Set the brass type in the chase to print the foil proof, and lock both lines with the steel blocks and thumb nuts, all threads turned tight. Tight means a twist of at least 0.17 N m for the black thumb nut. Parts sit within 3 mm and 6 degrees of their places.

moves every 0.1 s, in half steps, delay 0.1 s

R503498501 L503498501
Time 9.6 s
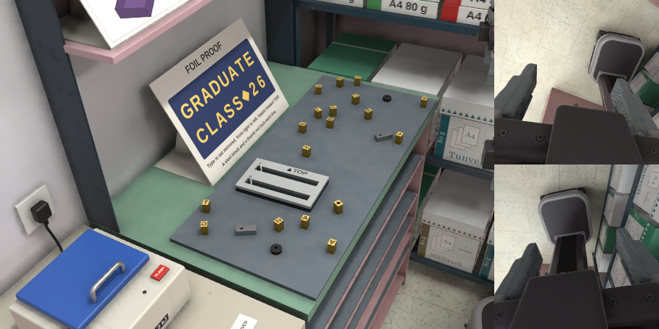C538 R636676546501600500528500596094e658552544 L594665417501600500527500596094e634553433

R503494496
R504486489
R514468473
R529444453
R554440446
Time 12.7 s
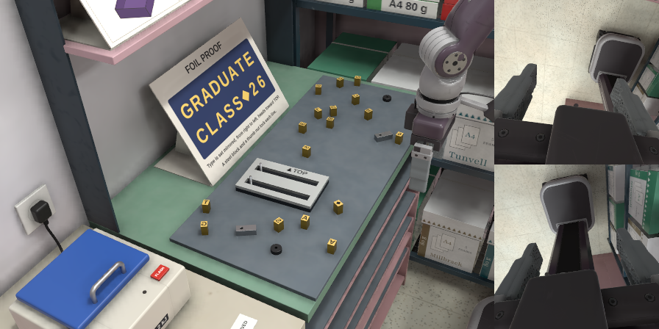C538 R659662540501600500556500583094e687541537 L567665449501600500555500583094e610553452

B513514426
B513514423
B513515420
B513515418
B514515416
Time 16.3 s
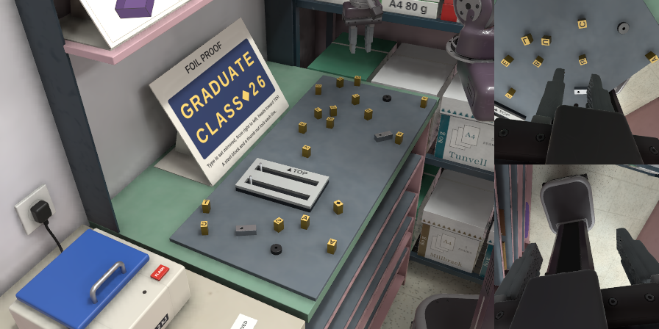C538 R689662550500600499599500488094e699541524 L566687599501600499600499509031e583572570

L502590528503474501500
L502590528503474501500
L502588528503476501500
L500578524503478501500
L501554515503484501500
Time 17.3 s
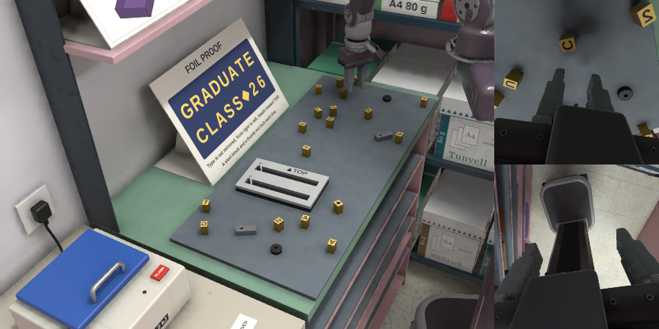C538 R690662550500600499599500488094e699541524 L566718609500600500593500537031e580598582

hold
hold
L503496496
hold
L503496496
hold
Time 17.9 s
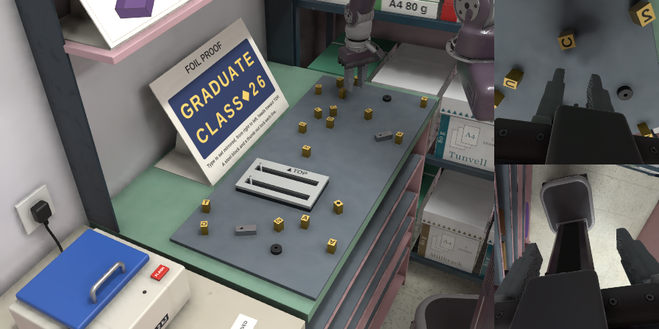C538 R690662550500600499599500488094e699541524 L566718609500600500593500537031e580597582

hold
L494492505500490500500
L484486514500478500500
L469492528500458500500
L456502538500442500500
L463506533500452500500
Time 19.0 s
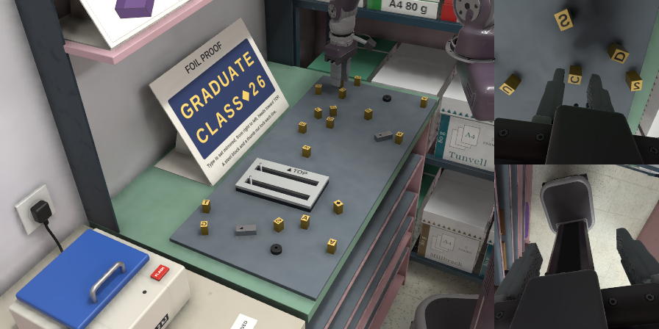C538 R690662550500600499599500488094e699541524 L557718618500600499568500573031e576603583

L501512497
L501526497
L501532497
L501530497
L501522497
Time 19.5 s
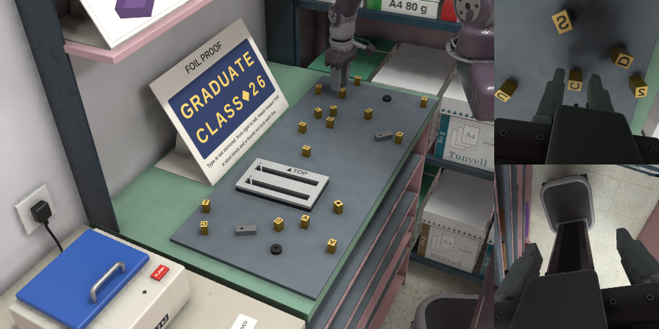C538 R689662550500600499599499488094e699541524 L557723618500600499569500573031e576608583

L503512496
hold
hold
hold
L502498499500500500470
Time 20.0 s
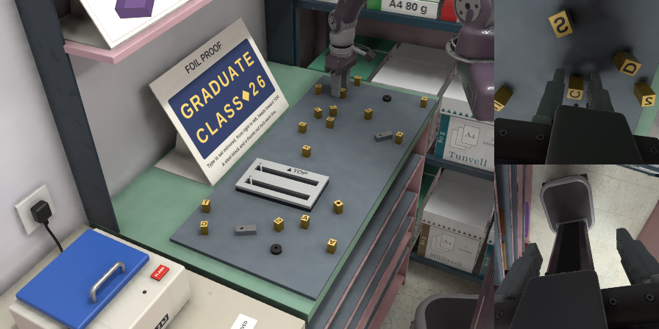C538 R690662550500600499599500488094e699541524 L557726618500600499569500573031e576611583

hold
hold
hold
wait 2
L501484497
L501466497
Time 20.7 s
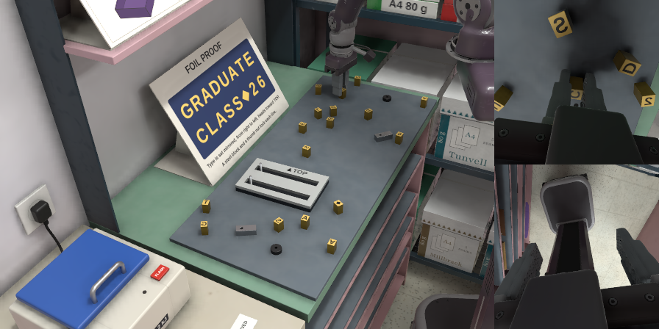C538 R689662550500600499599499488094e699541524 L557726618500600499569500573017e576610583

L500442496
L498430487
L490448460500498500500
L480474430500494500500
L471492401500492500500
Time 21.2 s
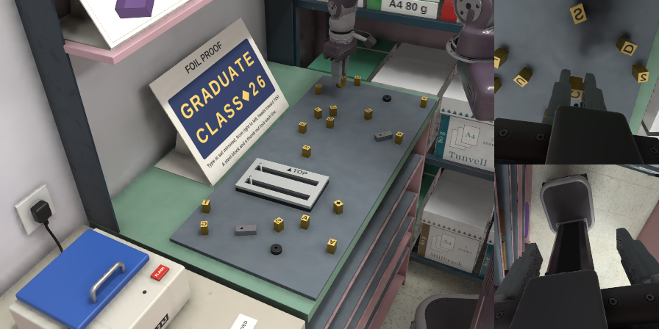C538 R690662550500600499599500488094e699541524 L554713610500600500567500574017e574596578

L464496382500492500500
L463498376497492499500
L463498374497492499500
L463498376498492501500
L463498374498492501500
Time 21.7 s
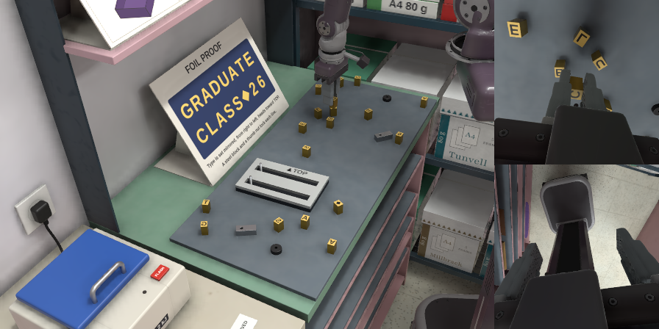C538 R689662550500600499599500488094e699541524 L545713581501600501562499578017e563590566

L463498376498492501500
L463498374498492501500
L463498374498492501500
L463498374498492501500
L464498373498492501500
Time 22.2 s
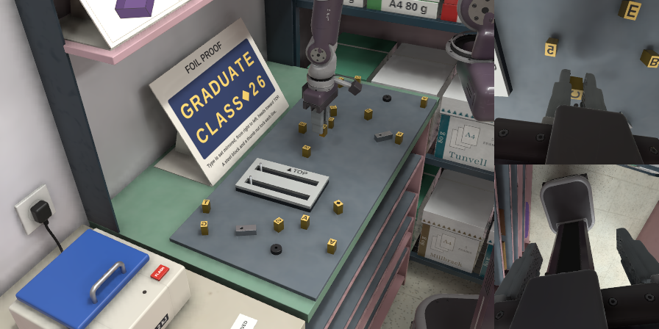C538 R689662550500600499599500488094e699541524 L533713544500600501555499583017e549588538

L463498376496492502500
L463498374496492502500
L462500377497492499500
L463500380497492499500
L468500389498494501500
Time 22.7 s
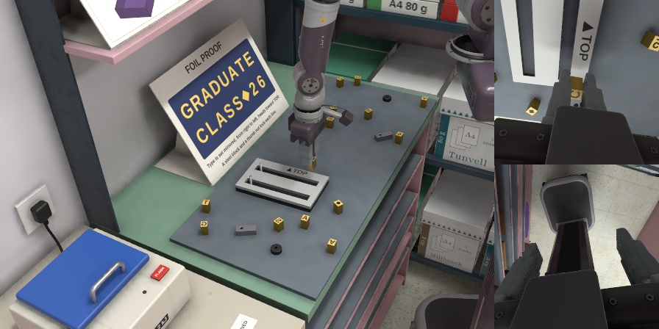C538 R689662550500600499599500488094e699541524 L522713511500600501549499587017e544589512

L479500423498496501500
L486498456
L494498483
hold
hold
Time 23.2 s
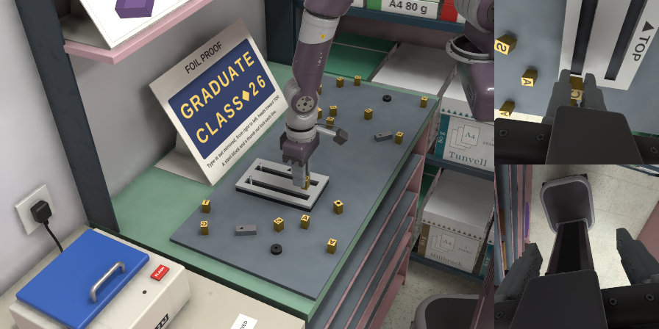C538 R689662550500600499599500488094e699541524 L519714500500600500548500588017e543591504

hold
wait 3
L502498504
hold
L503498501
hold
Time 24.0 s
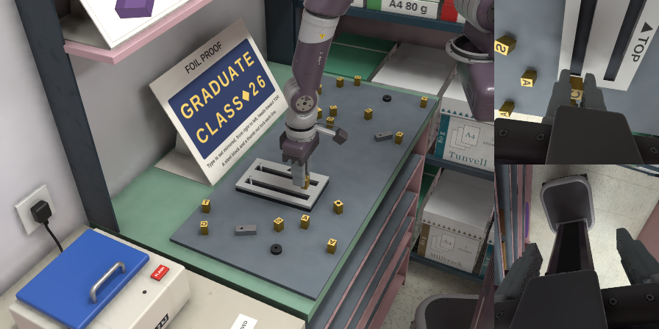C538 R689662550500600499599499488094e699541524 L519714500500600500548500588017e543591504

hold
L501518502500498500500
L501536502
L501536502
L503524501
L504516500
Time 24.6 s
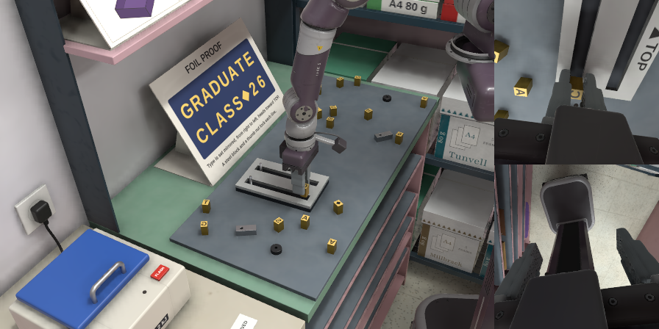C538 R689662550500600499599499488094e699541524 L519720500500600500547500588017e542596504

L504512500
L502508499
L502506499
hold
hold
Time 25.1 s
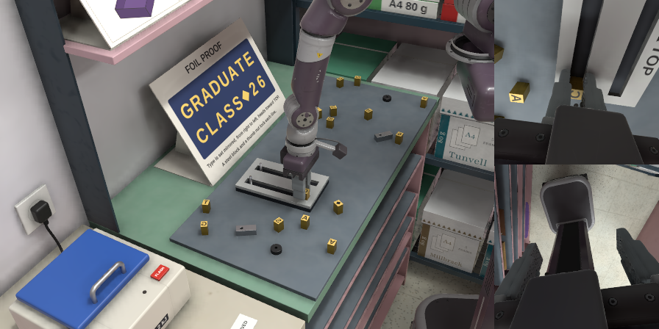C538 R689662550500600499599500488094e699541524 L519723500500600500547500588017e541600504

L503500501500498500513
hold
hold
hold
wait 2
L503484501
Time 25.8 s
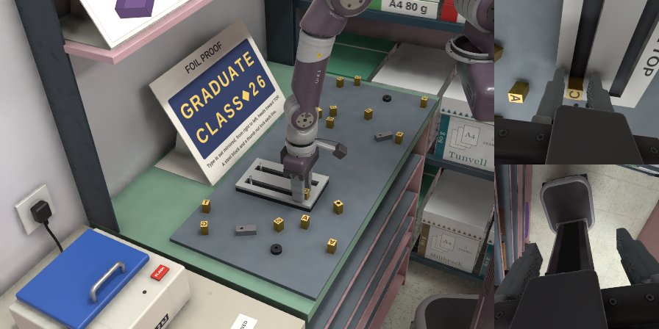C538 R689662550500600499599499488094e699541524 L519724500500600500546500589030e541600504

L504470503500502500500
L506464517500512500500
L511468537500526500500
L517480569500546500500
L521492596500564500500
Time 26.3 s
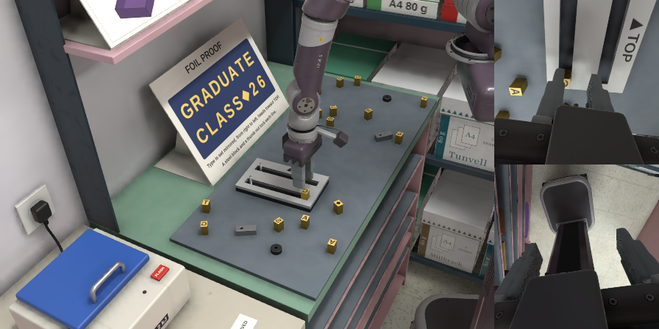C538 R689662550500600499599499488094e699541524 L521717506500600500558500581030e542593507

L526498612500574500500
L527498613500576500500
L528498615500578500500
L528498615502576499500
L530500614502576499500
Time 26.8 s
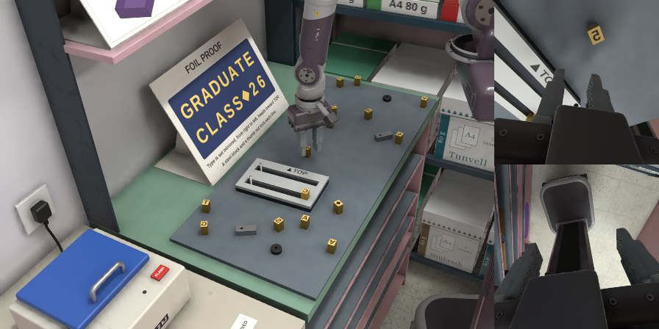C538 R689662550501600499599499488094e699541524 L528716539500600499598500518030e546591534

L528500615502578499500
L528498615502578499500
L528498615502578499500
L527498613503576501500
L527500613503576501500
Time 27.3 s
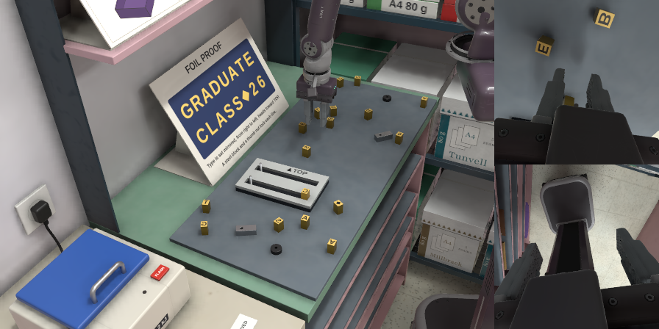C538 R689662550500600499599499488094e699541524 L535716569500600499585500448030e555593556

L527504609502574499500
L524508597502566499500
L517506569502546499500
L510504540502526499500
L505500515502512499500
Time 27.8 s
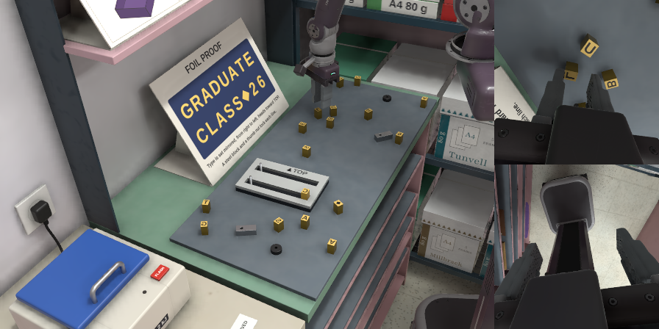C538 R689662550500600499599499488094e699541524 L540718592500600499549499413030e562599569

hold
L502498499503500501500
hold
hold
hold
hold
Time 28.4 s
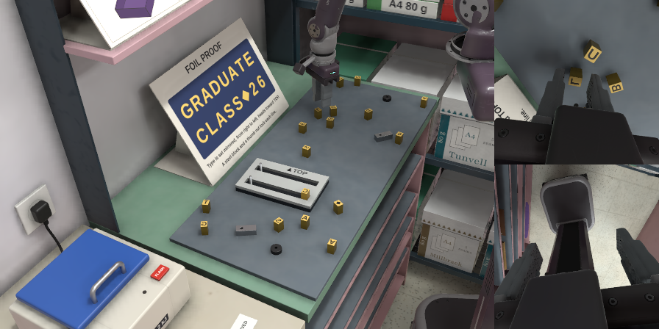C538 R690662550500600499599499488094e699541524 L540718592500600500547500412030e562599569

L500498496
hold
hold
L501496497
hold
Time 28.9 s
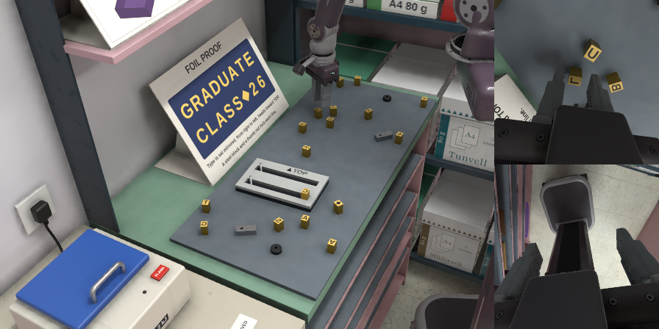C538 R689662550500600499599499488094e699541524 L540718592500600500547500412030e562599569

hold
L501512497
L501524497
L501530497
L502528499
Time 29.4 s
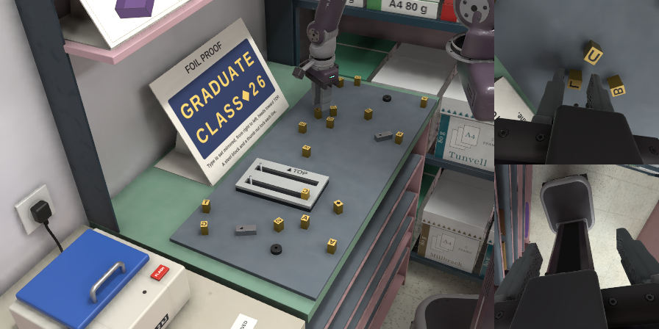C538 R689662550500600499599500488094e699541524 L540723592500600500547500412030e561603569

L502522499
L502512499
L501504497
hold
hold
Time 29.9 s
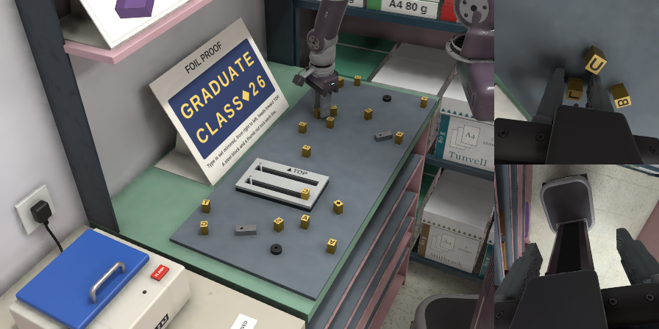C538 R690662550500600499599500488094e699541524 L540727592500600500547500412030e561606570

L502496499500500500470
hold
hold
hold
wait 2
L501482497
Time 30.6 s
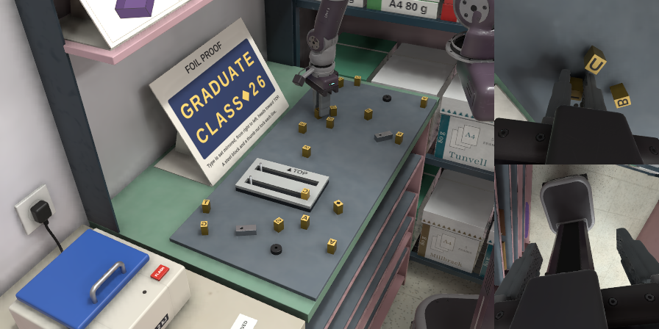C538 R689662550500600499599499488094e699541524 L540727592500600500547500412017e561606570

L501464497
L502444495
L501432488500494500500
L494450463500476500500
L485478434499456498500
